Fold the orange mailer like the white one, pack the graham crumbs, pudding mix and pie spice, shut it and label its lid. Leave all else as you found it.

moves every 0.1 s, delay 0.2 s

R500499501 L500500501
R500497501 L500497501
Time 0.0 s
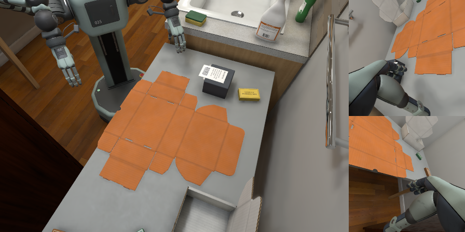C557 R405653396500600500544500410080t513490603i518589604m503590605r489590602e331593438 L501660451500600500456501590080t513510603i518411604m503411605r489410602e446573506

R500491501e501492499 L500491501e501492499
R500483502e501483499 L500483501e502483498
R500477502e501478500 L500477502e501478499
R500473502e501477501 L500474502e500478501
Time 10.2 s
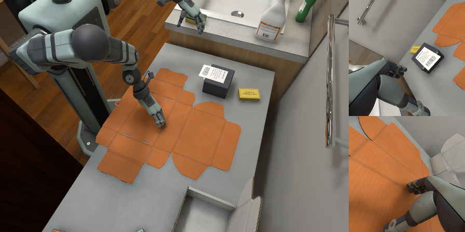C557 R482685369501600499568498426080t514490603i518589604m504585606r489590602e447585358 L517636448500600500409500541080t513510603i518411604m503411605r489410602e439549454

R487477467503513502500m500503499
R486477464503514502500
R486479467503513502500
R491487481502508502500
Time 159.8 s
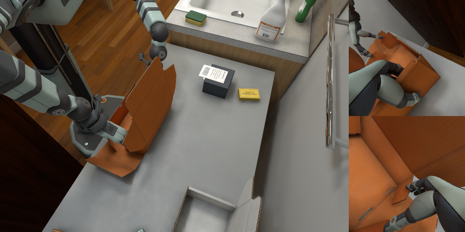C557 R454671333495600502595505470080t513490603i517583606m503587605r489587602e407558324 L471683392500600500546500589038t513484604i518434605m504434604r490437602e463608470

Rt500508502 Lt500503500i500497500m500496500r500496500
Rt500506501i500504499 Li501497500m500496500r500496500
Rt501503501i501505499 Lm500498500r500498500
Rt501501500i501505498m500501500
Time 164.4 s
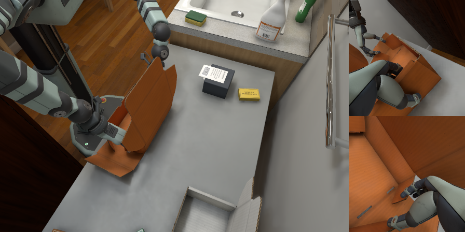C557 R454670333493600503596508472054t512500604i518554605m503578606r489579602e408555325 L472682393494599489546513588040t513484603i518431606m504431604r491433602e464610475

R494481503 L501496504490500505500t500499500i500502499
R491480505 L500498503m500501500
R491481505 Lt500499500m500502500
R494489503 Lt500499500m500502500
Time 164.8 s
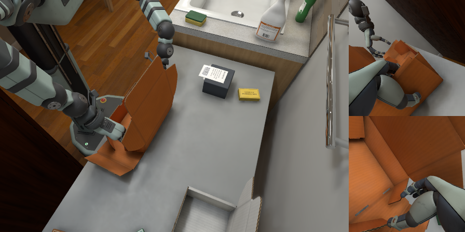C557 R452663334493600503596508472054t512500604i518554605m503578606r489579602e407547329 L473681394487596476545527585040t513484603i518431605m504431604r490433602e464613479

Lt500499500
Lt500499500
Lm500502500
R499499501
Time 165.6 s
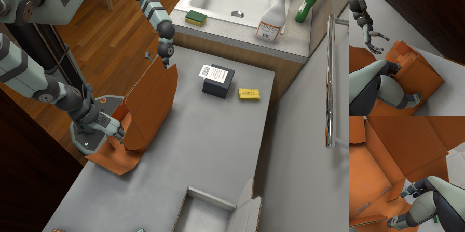C557 R450660335493600503596508472054t512500605i518556605m503578606r489579602e406544330 L473681394487596476545527585040t513485604i518432605m504432605r490433602e464613479

Rt500509500i500501500m500489500r500489500 Li500516497
Rt500509500m500489500r500489500 Lt502476491i500520495m500510497r500505499
Rt500509500m500494500r500495500 Lr500506499
Rt500504500m500494500r500495500 Lt502476491i499520495m500510498
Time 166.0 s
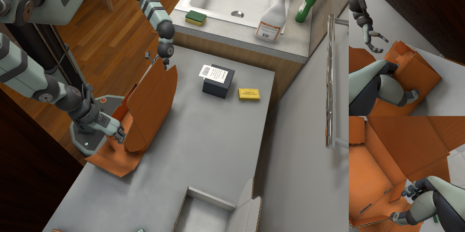C557 R450660335493600503596508472036t512513605i518559605m503564606r489565602e406544330 L473681394487596476545527585028t513477603i518436605m504436605r490437602e464613479

Rt500504500r500496500
Rt500504499i500497499m500497499
Rt500502500i499500500 L499499501499500500500
Rt500501500i500501500
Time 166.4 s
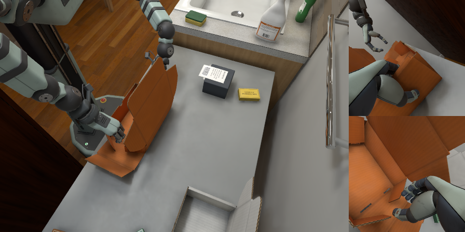C557 R450660335493600503596508472027t512519605i518558605m503559606r489560602e406544330 L473681394487596476545527585027t513477603i517437605m503437605r490439602e464613479

Rm500501500
Lt501474490r500504499
hold
hold
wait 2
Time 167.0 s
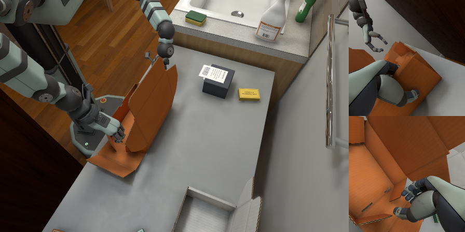C557 R450660335493600503596508472026t512520605i518559605m503559605r489559602e406544330 L473681394487596476545527585027t513477604i517437605m503437605r489439602e464613479

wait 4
R501500501497489499500
R503500501494479498500 Lt500475490i501519495
R503501500493476497500e495507495
R503501500492475497500
R502501501492475497500
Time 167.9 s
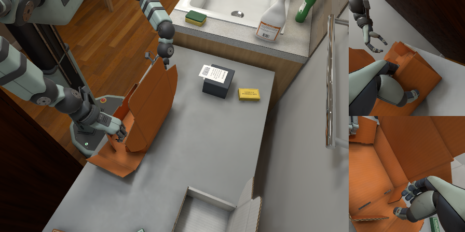C557 R452660334495600495600505497026t512520605i518559605m503559605r489559602e405546329 L473681394487596476545527585027t513477603i518437605m503438605r489439602e464613479

R503501501493475497500 L499498502
R503501501493476498500
R503500500493475498500
R503501500493475497500
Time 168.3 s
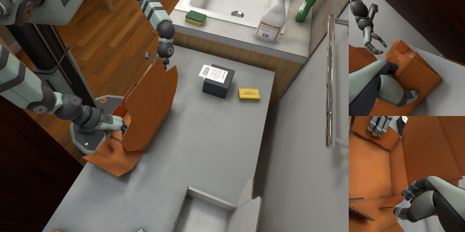C557 R454661334505598482592503538026t512520605i518559605m503559605r489559602e406548328 L473681394487596476545527585027t512478603i518438605m503438605r489439602e464613479

R502501500493476497500
R501501500492476498500e505503500
R502501500492475498500
R501502500493475497500
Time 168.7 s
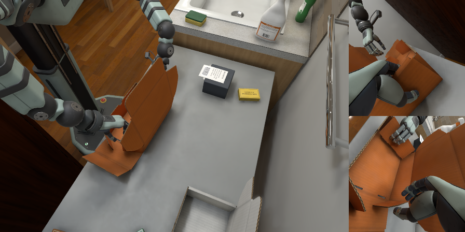C557 R456662333515596475575505566026t512520605i518559605m503559605r489559602e408549328 L473681394487596476545527585027t512478603i518438605m503437605r489439602e464613479

R502502500493476497500
R501503500493476498500
R501504500493477498500
R504509499495484498500
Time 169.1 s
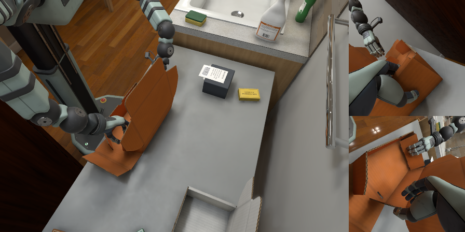C557 R457663333529592473545511588026t512520605i518559605m503559605r489559602e413550329 L473681394488596476545527585027t512478603i518438605m503437605r489438602e464613479

R507514498498493499500
R507519497
R506522497
R506523498
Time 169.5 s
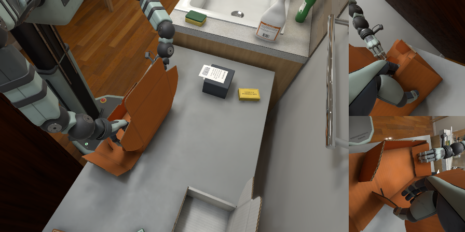C557 R460669331534590474531515594026t512520605i518559605m503559605r489559602e417557328 L473681394488596476545527585027t512478603i518438605m503437605r489438602e464613479

R506521498
R503512499
R500503501
hold
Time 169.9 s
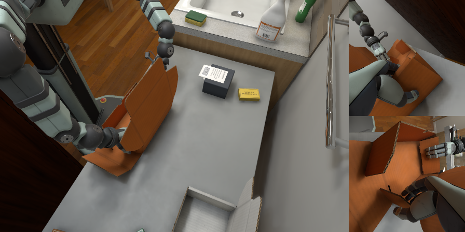C557 R463678330534590474532515594026t512520605i518559605m503559605r489559602e419566327 L473681394487596476545527585027t512478603i518438605m503438605r489438602e464613480

hold
Rt500503500i500498500m500499500r500498500
Rt500506500i500495500m500496500r500495500
Rt500506500r500495500
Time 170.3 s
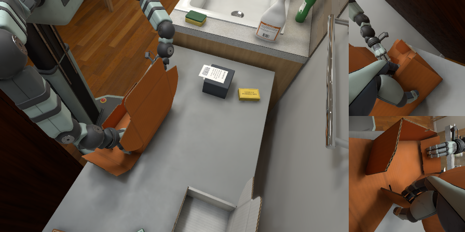C557 R463678330534590474532515594026t513520605i518559605m503559605r489559602e419566327 L473681394487596476545527585027t512478603i518438605m503438605r489438602e464613480

Rt500505500i500495500m500495500r500495500
Rt500505500i500495500m500495500r500495500
Rt500505500i500495500m500495500r500495500
Rt500505500i500495500m500495500r500494500 Lt502474490i499518495m500508498
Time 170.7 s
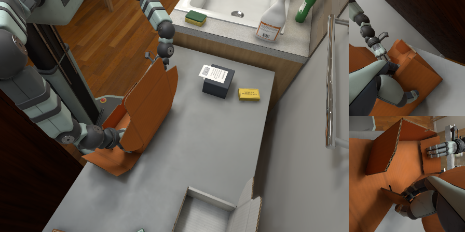C557 R463678330534590474532515594011t513528605i518552605m503552605r489552602e419566327 L473681394487596476545527585027t512478603i518438605m503438605r489438602e464613479

Rt500506500i500495500m500495500r500494500
Rt500506500i500495500m500495500r500496500
Rt500500499i500494500m500495500r500500499
Rt500507498i500496499m500498499r501496498
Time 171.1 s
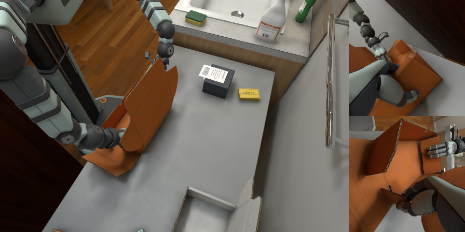C557 R463678330534590474532515594002t513532605i518546606m503548606r489548603e419566327 L473681394487596476545527585027t512478603i518438605m503437605r489438602e464613479

Rt502519492i499492495m500496497r501495498
Rt504529486i499488493m501493496
Rt504531484i498485492m501491496r501495498
Rt504528484i498484492m501491495r501494498
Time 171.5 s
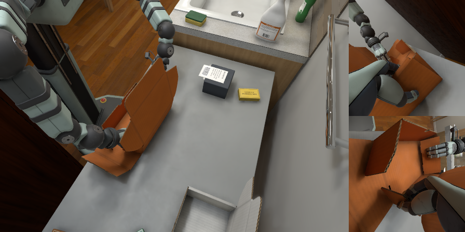C557 R463678330534590474532515594000t513535604i518545605m503547605r489548603e419566327 L473681393487596476545527585027t512477603i518438605m503437605r489438602e464613479

hold
hold
R499499502t503527485
R500499504
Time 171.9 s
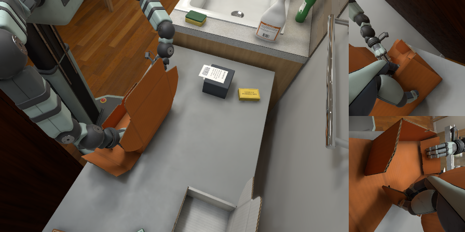C557 R463678331534590475532514594000t513536604i518545605m504547605r490547603e419566327 L473681393487596476545527585027t512477603i518438605m503437605r489438602e464613479

R500499505 Lt503475491
R500499505
R500498505
R499498505
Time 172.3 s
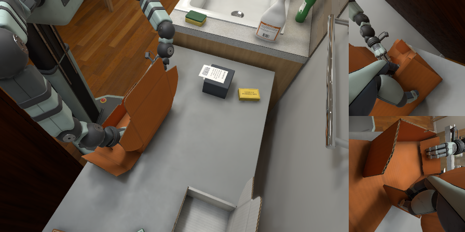C557 R463678332534590474532515594000t513536604i518546605m504546604r490546602e420565327 L473681394487596476545527585027t512478604i518438605m503438605r489438602e464613479

R499499504
Lt504474490m500507498
Ri499482491m500493497
hold
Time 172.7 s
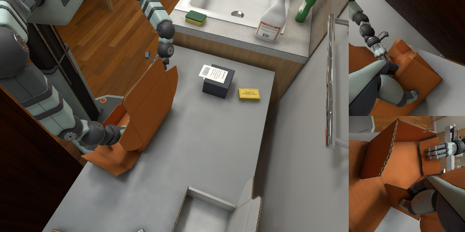C557 R463678333534590474532515594000t513536604i518546605m504545604r490544602e420565328 L473681394487596476545527585027t512478604i518438605m503438605r489439602e464613480

hold
hold
Lt503475491i499517495
Lt501488497i499508498m500503499r500502500
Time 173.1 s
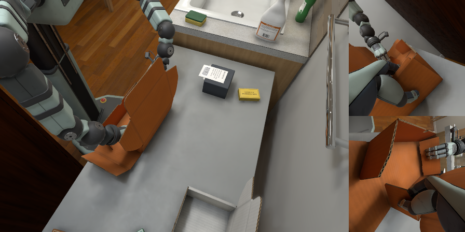C557 R463678333534590474532515594000t513536604i516546605m504545604r490544602e420565328 L473681394487596476545527585027t512478604i518438605m503438605r489439602e464613479

Lt500501500i501500500m500499500r500499500
Li500499500
Lr500499500
Lt500499500i500499500m500499500r500499500
Rr500499500 Lt501500500m500499500r500498500
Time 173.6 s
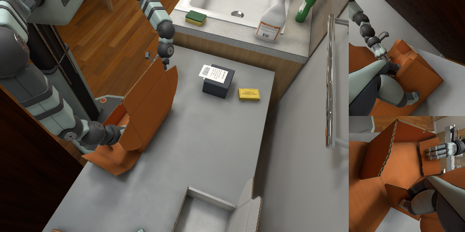C557 R463678333534590474532515594000t513536604i516546605m504545604r490544602e420565328 L473681394487596476545527585033t512481604i518436605m503436605r489437602e464613479

Lt501504500i500495500m500495500r500495500
Lt501507500i500495500m500495500r500495500
Li500495500m500495500r500497500
Lt500503500
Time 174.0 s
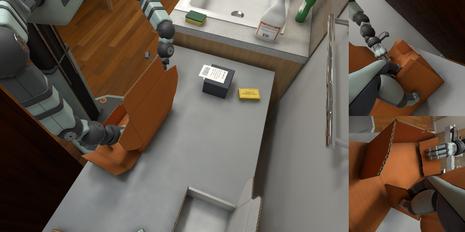C557 R463678333534590474532515594000t513536604i516546605m504545604r490544602e420565328 L473681394487596475545528585043t513486604i518431605m503430605r489432602e464613480

hold
Li500501500m500501500
R499499502 Li500502500m500502500
R498501502
R497502502 Lm500502500
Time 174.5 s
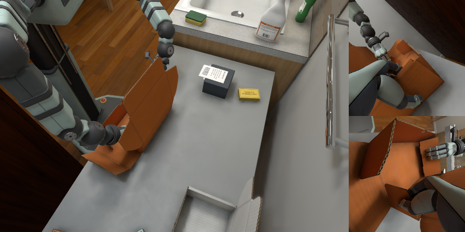C557 R463678333534590474532515594000t513536604i516546605m504545604r490544602e420565328 L473681394487596475545528585046t513488604i518429605m503429605r489431602e464613480

R497503501
R497505501 Li499502500
R497505501 Lm500502499
R498505501
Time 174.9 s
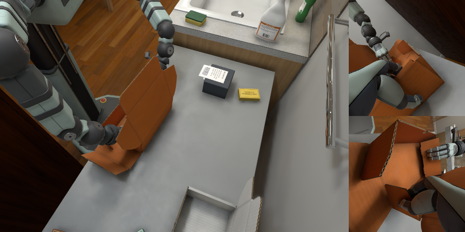C557 R462679334535590474532515594000t513536604i516546605m504545604r490544602e420566327 L473681394487596475545528585045t513488604i518430605m503430606r489431602e464613479

R498506501
hold
R498505499i500481491 Lm501502500
Li501502500
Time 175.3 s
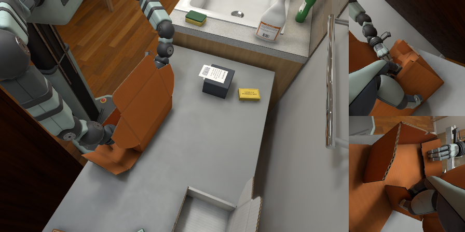C557 R462680334535590474532514594000t513536604i516546605m504545604r490544602e420567327 L473681394487596476545528585045t513488604i517431605m503431605r489431602e464613479

hold
hold
Ri498482491 L500500501501501500500i500501500m500501500r500501500
L500500501503501499500t500496500m499500500r500504500
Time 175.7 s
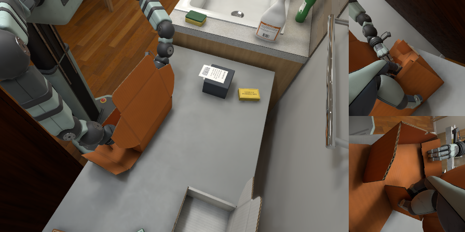C557 R462680334535590474532514594000t513536604i518546605m504545604r490544602e420567327 L473681394487596476545527585044t513488604i518431605m504431605r489431602e464613479

L499501502503501498500i499500500r500505500
L499501502503501498500t500496500i499500500r500501500
L500501502503501499500t500497500i501500500r500499500
L500501502503502499500t500497500i501500500
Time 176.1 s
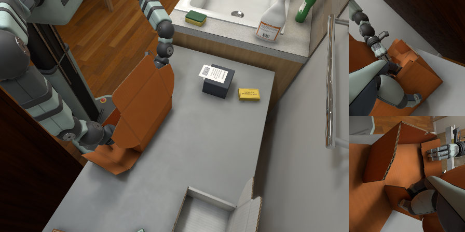C557 R462680334535590474532514594000t513536604i518546605m504544604r490544602e420567327 L473681394489597480547522585041t513484604i517431605m503431605r489433602e464611478

L500501502503502498500t500497500
L500501502503501498500t500497500
L499501502503501498500t500497500m501500500
L499502502503501499500i500501500
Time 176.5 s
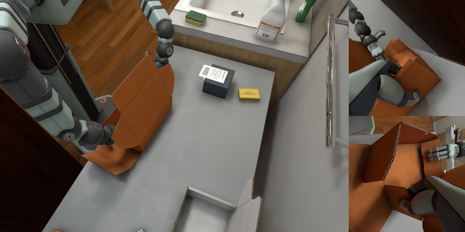C557 R462680334535590474532514594000t513536604i518546605m504545604r490544602e420567327 L473681395491598484549519585039t513481604i518429605m503430605r489432602e465610476

Lt499498500
Lt499498500i500501500
Lt500498500m500500501
Lt500498500i500501500
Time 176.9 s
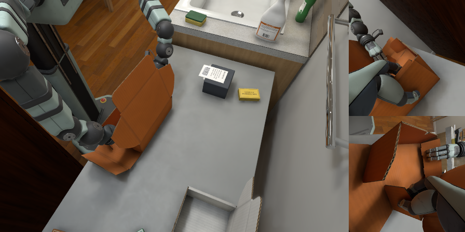C557 R462680334535590474532514594000t513536604i518546605m504544604r490544602e420567327 L473682395492599486550516585036t513478604i518429605m504429606r489431602e465609475

Lt500498500
Rm500495498 Lt500498500i500501500m500501500
Lt500497499i500504500m500502499
Lt501486496i500511500m500506499r501503500
Lt503475490i500517498m500509498r501504499
Lt503474489i500518498m500510499r501505499
Lt503474489i499518497m500510498r500505499
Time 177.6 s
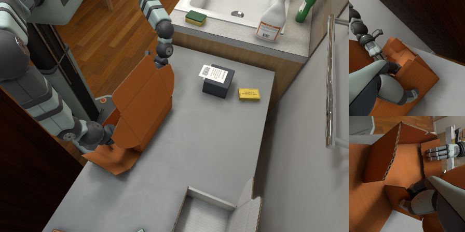C557 R462680334535590474532514594000t513536604i518546605m504545604r490544602e420567327 L473682395492599486550516585030t513474603i518431605m504431605r489432602e465609475

L499500501i499518497r500505500
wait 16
Rt503527486i498481490m500496498r499500500
hold
hold
hold
Ri499480490m500496499 Lt500495499i500497500m500493500r500497500
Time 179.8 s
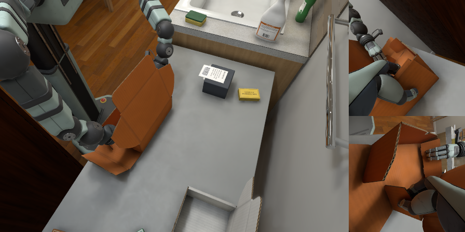C557 R462680334535590474532514594000t513535604i517545605m504545604r489544602e420567327 L473682395492599486550516585029t513474603i517432605m503432605r489433602e465609475

Lt500501500i499496501m500488500r500495500
Lt500499500i500487499m500487500r500494500
Rt503527486i498481490r501496498 Lt500499500i501487499m500490500
Li503487498m500499500r501500500
Li502487497m500504500r500505500
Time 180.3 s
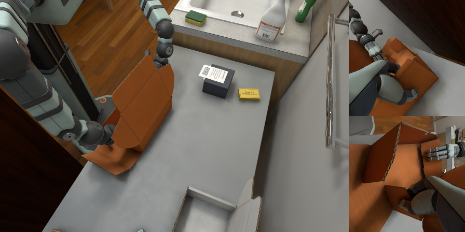C557 R462680334535590474532514594000t513535604i518545605m504545604r489544602e420567327 L473682395492599486550516585041t512475604i517422605m503420605r489427602e465609475

Ri497482491r501498499 Li501487496r500509500
Li500488495m500503500
Li500490495r500505500
Lt501497499i501493496
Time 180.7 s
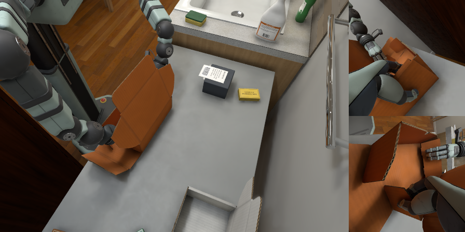C557 R462680334535590474532514594000t513535604i519545605m504544604r490543601e420567327 L473682395492599486550516585050t512476604i519403601m503422605r489430602e465609475

hold
hold
hold
hold
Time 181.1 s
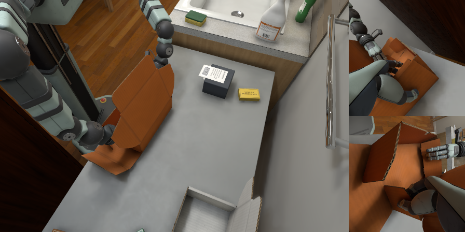C557 R462680334535590474532514594000t513535604i519545605m504544604r490543601e420567327 L473682395492599486550516585053t512475604i520396597m503422605r489430603e465609475

L500501500
hold
L500500500
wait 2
L498499503495504500500
Rt503528485m500498499 L495497505489509501500
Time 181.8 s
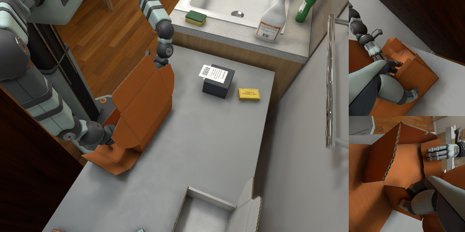C557 R462680334535590474532514594000t513535604i519545605m504544604r490543601e420567327 L473682395492599486550516585053t513475604i520396597m503422605r489430603e464609474

L494496507487511502500
L494496507488510502500i500494495e503498507
L496498505493506501500e503497504
Li500493495
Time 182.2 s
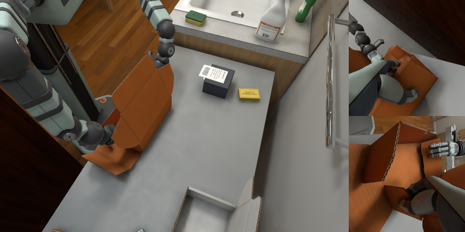C557 R462680334535590474532514594000t513535604i519545605m504545604r490543601e420567327 L471680397487595471561531573053t513474603i520395596m503422605r489432602e466609478

Li501491493
Li501493494
L500500501500500501500
L499500502497501507500i500497497
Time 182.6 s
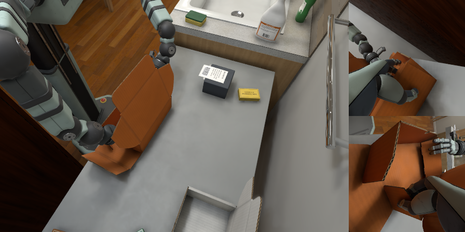C557 R462680334535590474532514594000t513535604i519545605m504545604r490543601e420567327 L470680397486594470563532571057t513474603i521385588m503422605r489432602e466609479

L498501503494502512500e494504487
L498502504492503513500
L498501505493504513500e488509482
L494501506496503508500e494506493
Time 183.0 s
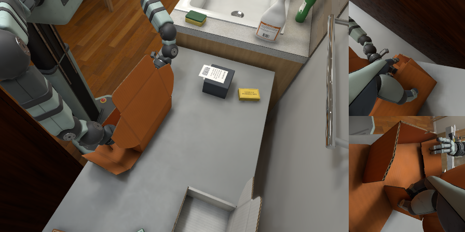C557 R462680334535590474532514594000t513535604i519545605m504545604r490543601e420567327 L470681398474590465560544567059t513474603i521382585m503422605r489432602e463611474

L491500506498503502500e501502506
L490500506499502500500
L490499506500502500500
L490499506500502500500
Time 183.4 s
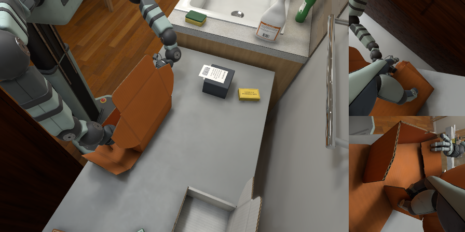C557 R462680334535590474532514594000t513535604i519545605m504545604r490543601e420567327 L467681400464585461558553562058t513473603i521382585m503422605r489432602e463612475

L490499505500502500500
L494499503
hold
L499500501
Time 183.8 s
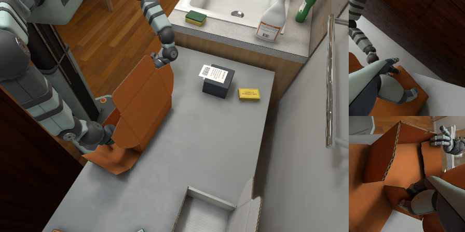C557 R462680334535590474532514594000t513535604i519545605m504545604r490543601e420567327 L463680402463585462560553560058t513473603i521382585m503422605r489432602e464612479

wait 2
Ri497482490m500498500r500497498
Li499510509
Li499508507
Ri498481490 Li499507506
Li499505504
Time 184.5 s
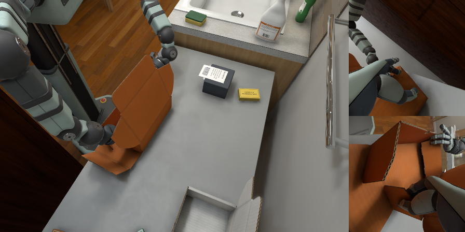C557 R462680334535590474532514594000t513535604i518545605m504545604r489543601e420567327 L463681402463585462560553560056t513473603i520387590m503422605r489432602e464612479

Li499504504
Li499505504
Li499507505
Li499509506
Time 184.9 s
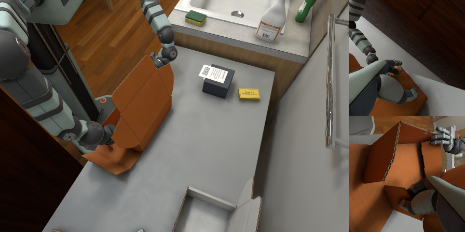C557 R462680334535590474532514594000t513535604i518545605m504545605r489543601e420567327 L463681402463585462560553560052t513473603i519395596m503422605r489432602e464612479

Li499509505
Li500508504
Li500507503
Li500510504
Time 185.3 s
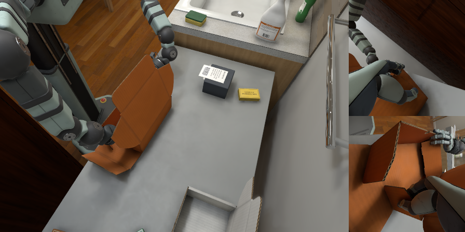C557 R462680334535590474532514594000t513535604i518545605m504545605r489543601e420567327 L463680402463585462560553560047t513473603i519405602m503422605r489432602e464612479

hold
L500500500502500498500i498506503
L500501500504500495500i497505502
L501501499505500493500i496503501
L501501499505499492500
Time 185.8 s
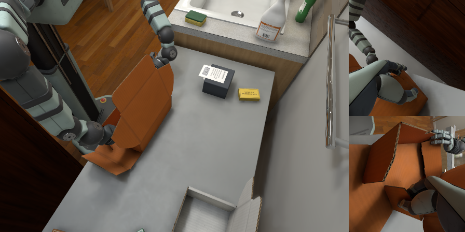C557 R462680334535590474532514594000t513535604i518545605m504545605r489543601e420567327 L463680402464586464561551561045t513474603i519409604m503423605r489432602e465611479

L501502499505499492500i499495498m501500500
L501502498506499492500i500493497m502500500
L502502497507498494500
L503502496508497498500i499496498m502501500
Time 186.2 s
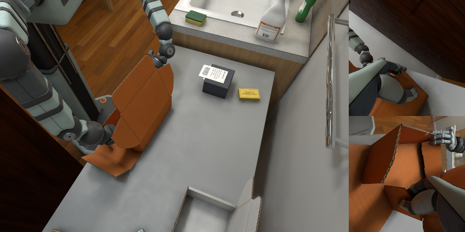C557 R462680334535590474532514594000t513535604i518545605m504545605r489543601e420567327 L463680402475592469566540564045t513473603i518407603m503423605r489432602e467607481

L503501497507497499500i498500500
Rt503527486i498480489r501498499 Li497505502
L501501499i497507503m500500501
Li497505502m499499500
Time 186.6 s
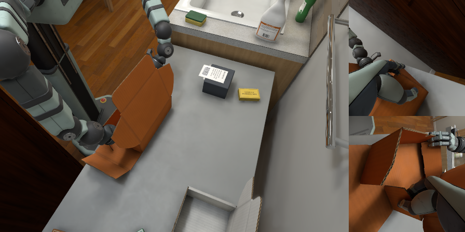C557 R462680334535590474532514594000t513535604i518545605m504545605r489543601e420567327 L464681401479595477565531569047t513473603i519402601m504424605r489432602e468606479

Li497501500m498498500r500502500
Ri498481490 Li497499500r500503500
Li497498499r501501500
Li498500500m500511500r500509500
